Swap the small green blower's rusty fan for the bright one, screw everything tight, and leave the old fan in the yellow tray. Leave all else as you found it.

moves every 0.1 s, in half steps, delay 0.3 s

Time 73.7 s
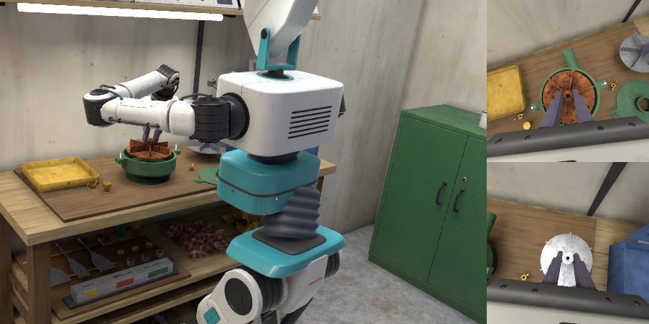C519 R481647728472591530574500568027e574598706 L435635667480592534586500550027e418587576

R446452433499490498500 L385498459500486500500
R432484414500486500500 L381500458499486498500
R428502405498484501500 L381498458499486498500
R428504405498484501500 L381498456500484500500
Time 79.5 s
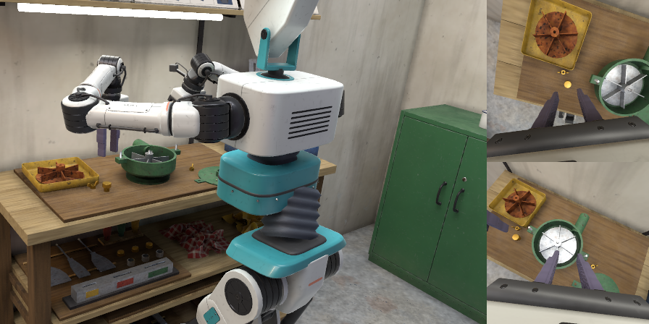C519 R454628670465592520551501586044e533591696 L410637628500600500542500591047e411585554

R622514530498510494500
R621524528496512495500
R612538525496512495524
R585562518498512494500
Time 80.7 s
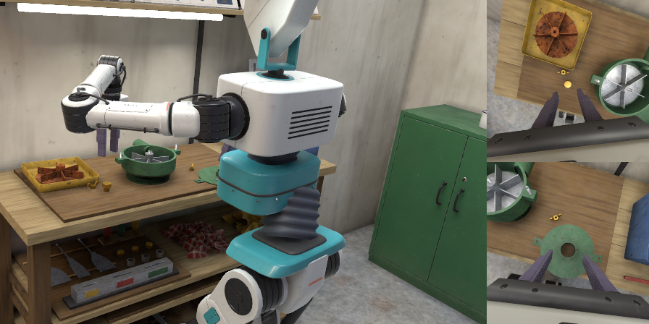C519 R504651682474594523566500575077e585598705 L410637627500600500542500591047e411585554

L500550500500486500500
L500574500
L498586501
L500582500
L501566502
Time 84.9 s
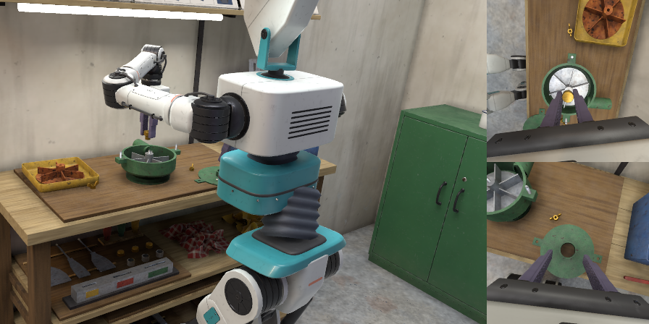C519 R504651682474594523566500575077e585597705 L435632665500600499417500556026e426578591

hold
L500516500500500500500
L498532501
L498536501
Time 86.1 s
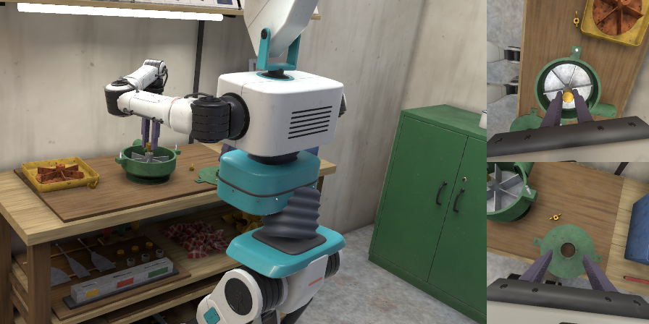C519 R504651682474594523566500575077e585597705 L436644666500600500414500550026e427584592

L501502502502614499500
L501502502500616500500
R500500500 L501502502500616500500
L501502502502616499500
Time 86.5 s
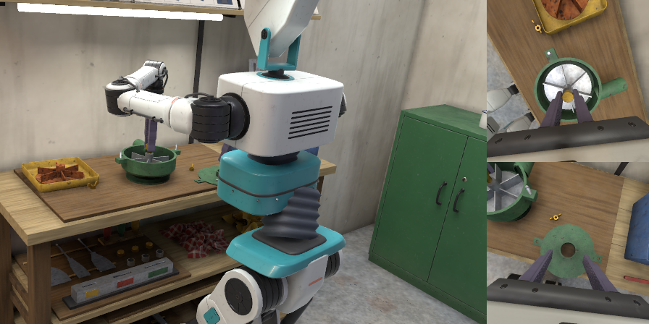C519 R504651682474594523566500575077e585597705 L436644666500600500466500594026e427583592

L500502500500616500500
L500502500500616500500
L500502500500618500500
L500502500500618500500
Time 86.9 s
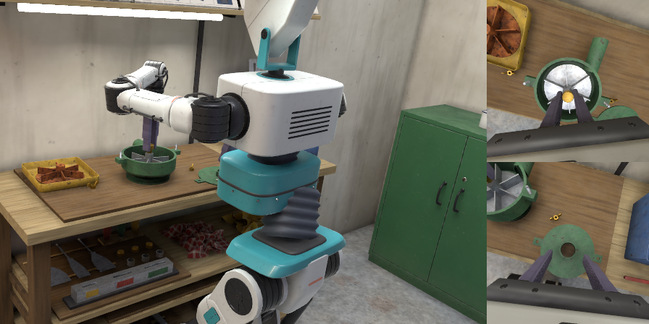C519 R504651682474594523566500575077e585597705 L436644666500600500552500586026e427582592

L500502500500616500500
L500502500500616500500
L500502500500616500500
L500502500500616500500
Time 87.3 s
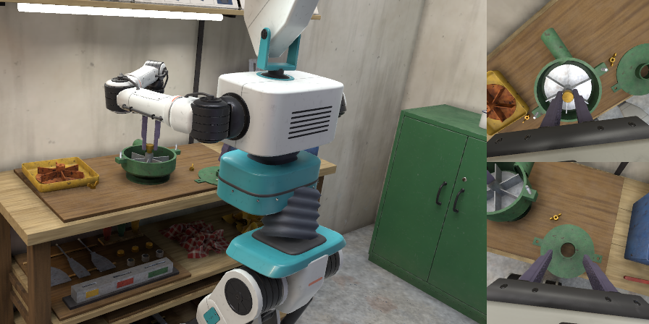C519 R504651682474594523566500575077e585597705 L436644667500600500599500513026e427581592

L500502500500616500500
L498502501500616500500
L498502501500616500500
L498502501500616500500
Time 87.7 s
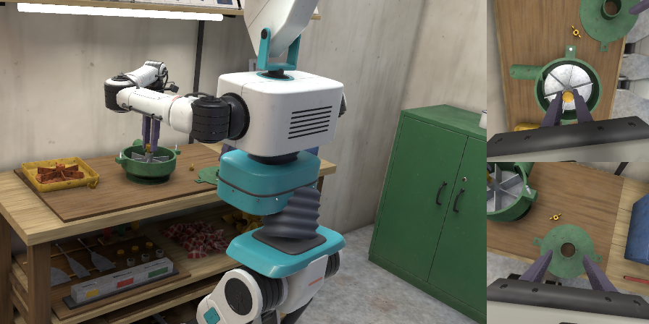C519 R504651682474594523566500575077e585597705 L436644666500600500572500431026e426581592

L498502501500616500500
L498502501500616500500
L498502501501616502500
L498502501501616502500
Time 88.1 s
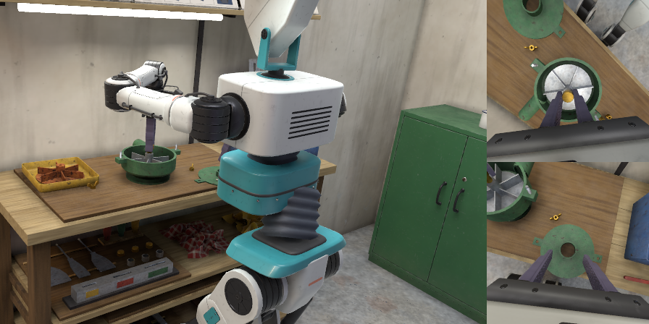C519 R504651682474594523566500575077e585597705 L436644666500600500491500400026e426580592

L498502501500608500500
L498502501500566500500
L498502501500522500500
L499502502500504500500
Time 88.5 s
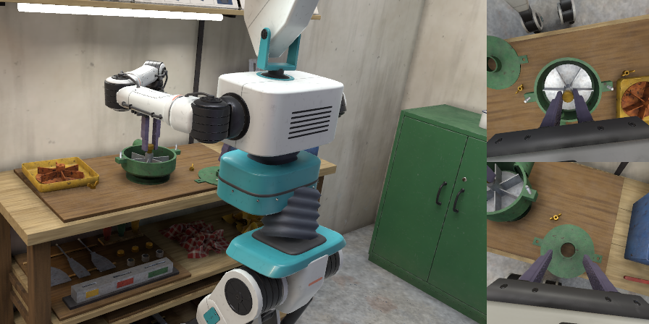C519 R504651682474594523566500575077e585597705 L436644666500600500418500443026e426580592

hold
hold
L500500500500500500500
hold
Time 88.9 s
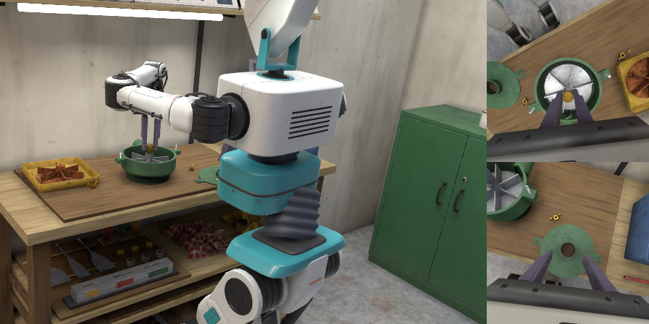C519 R504651682474594523566500575077e585597705 L436644666500600500408500461026e426579592

hold
hold
L500500500500500500510
L500500500500500500508
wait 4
L500500500500496500500
L501502502500460500500
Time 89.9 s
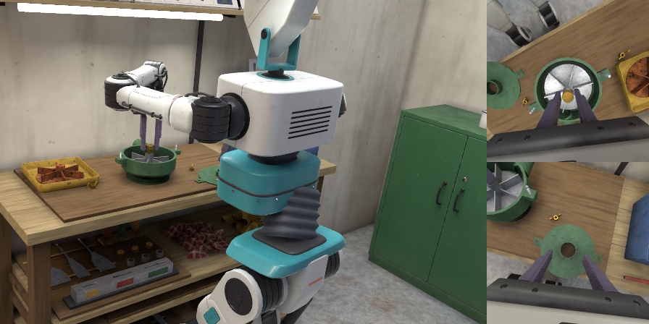C519 R504651682474594523566500575077e585597705 L436644666500600500408500461034e426579592

L499502502500414500500
L498502501500392500500
L500500500500386500500
L500500500500386500500
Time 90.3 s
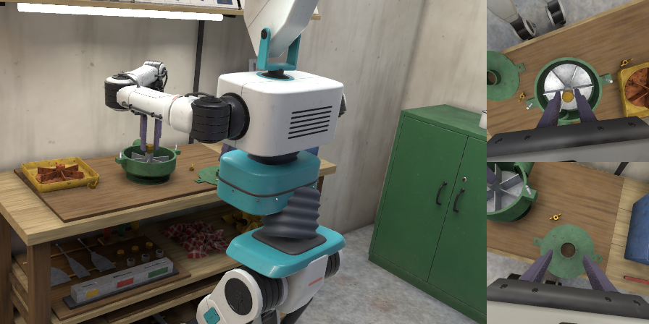C519 R504651682474594523566500575077e585597705 L436645667500600500419500442034e426580592

L500500500500388500500
L500500500500386500500
L500500500500386500500
L500500500500388500500
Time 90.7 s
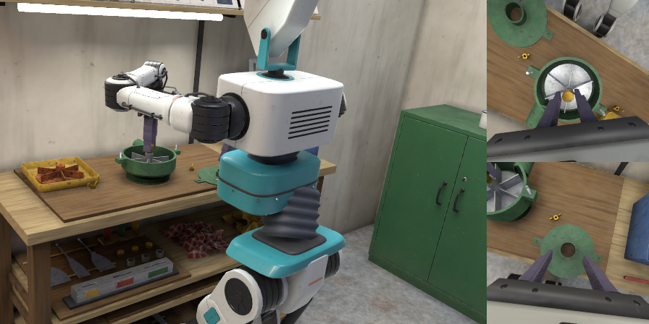C519 R504651682474594523566500575077e585597705 L436645667500600500492500400034e426580592

L500500500500388500500
L500500500500386500500
L500500500500386500500
L500500500500386500500
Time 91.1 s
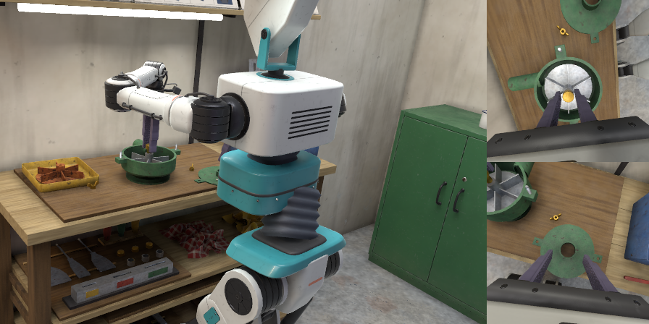C519 R504651682474594523566500575077e585597705 L436645667500600500571500429034e427580592

L500500500500386500500
L500500500500386500500
L500500500500388500500
L500500500501388502500
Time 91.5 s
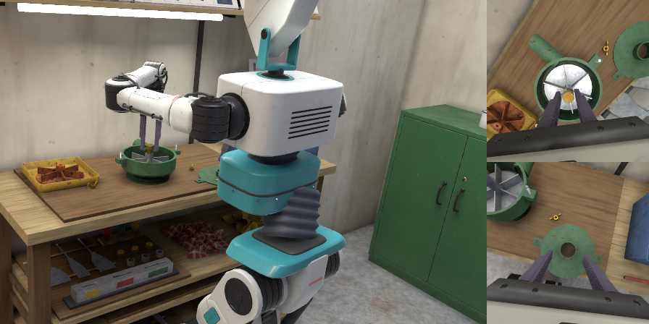C519 R504651682474594523566500575077e585597705 L436645667500600500600500509034e427581592

L500500500501386502500
L500500500500386500500
L500500500499386498500
L500500500500386500500
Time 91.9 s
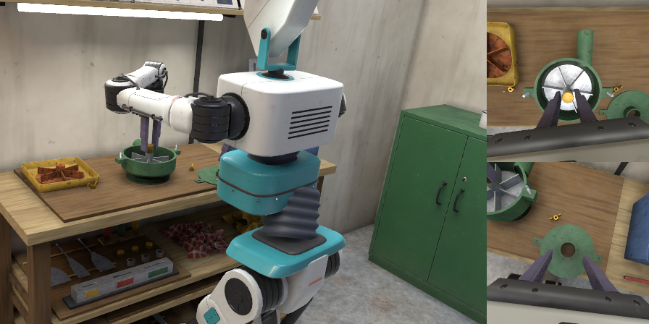C519 R504651682474594523566500575077e585597705 L436645667500600500557500582034e427581592

L502500499500388500500
L502500499500388500500
L500500500500390500466
L500500500500426500500
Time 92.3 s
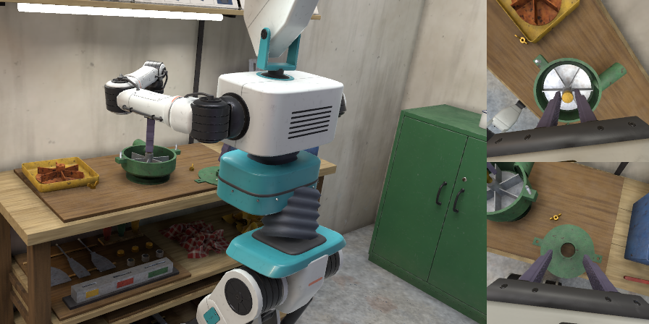C519 R504651682474594523566500575077e585597705 L436645667500600500473500596034e427582592

L500500500500470500500
hold
hold
L498500501
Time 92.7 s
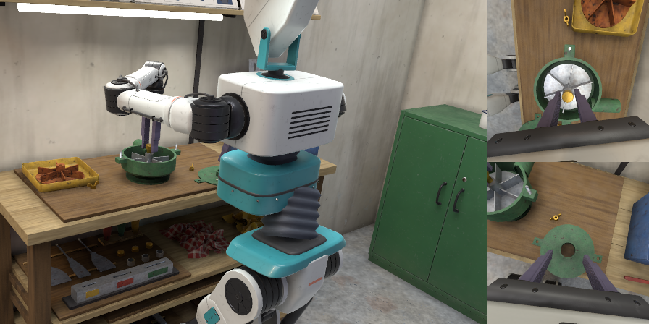C519 R504651682474594523566500575077e585597705 L436645667500600500420500560034e427583592

L498500501500504500500
L498500501500540500500
L498500501500586500500
L498500501500608500500
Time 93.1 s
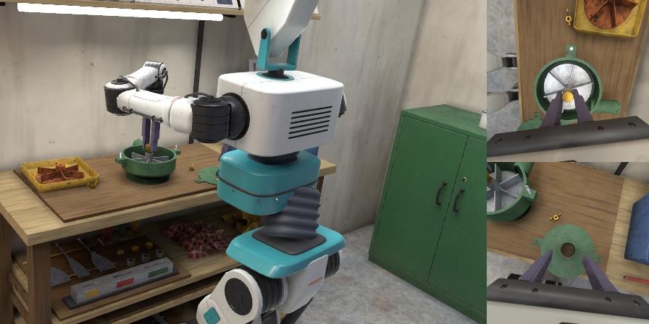C519 R504651682474594523566500575077e585597705 L436645666500600500420500560026e427583592

L498500501500612500500
L498500501500614500500
L498500501500614500500
L498500501500614500500
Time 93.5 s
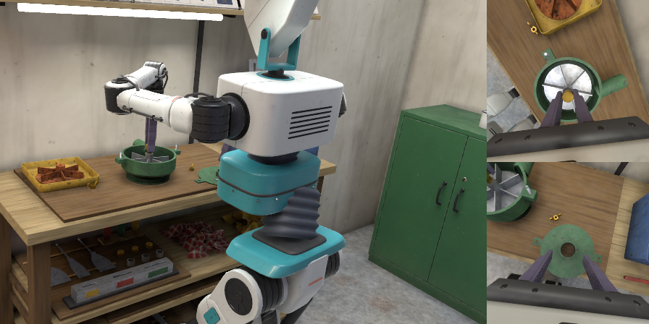C519 R504651682474594523566500575077e585597705 L436645666500600500472500596026e427582592

L498500501500614500500
L498500501500614500500
L498500501500614500500
L498500501500614500500
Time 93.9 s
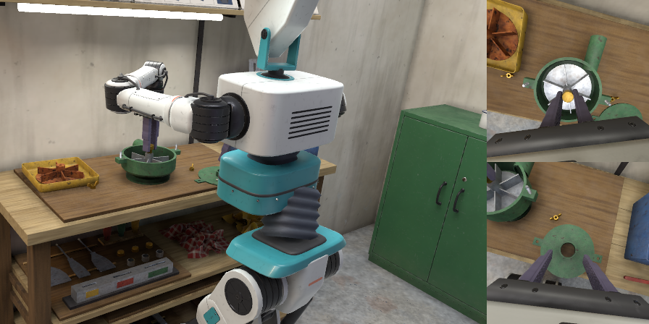C519 R504651682474594523566500575077e585597705 L436645666500600500556500583026e427581592

L499500502500614500500
L499500502500614500500
L499500502502614499500
L499500502502614499500
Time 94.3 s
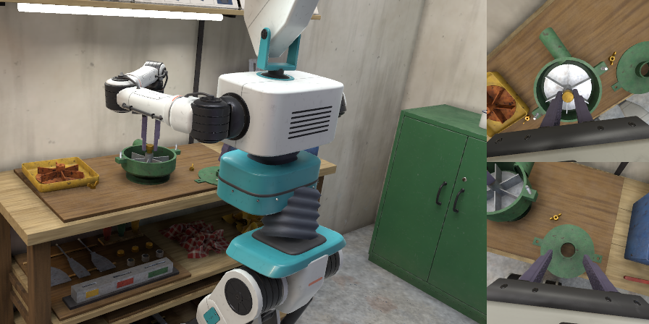C519 R504651682474594523566500575077e585597705 L436645666500600500599500511026e427581592

L499500502500614500500
L499500502500614500500
L499500502500614500500
L499500502500614500500
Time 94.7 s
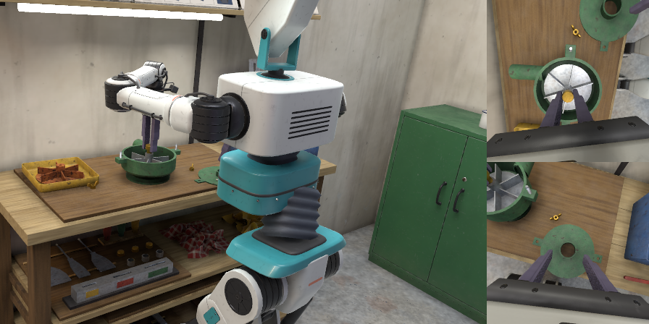C519 R504651682474594523566500575077e585597705 L436645666500600500572500431026e426580592

L500500500500614500500
L500500500500614500500
L500500500500614500500
L500500500500614500500
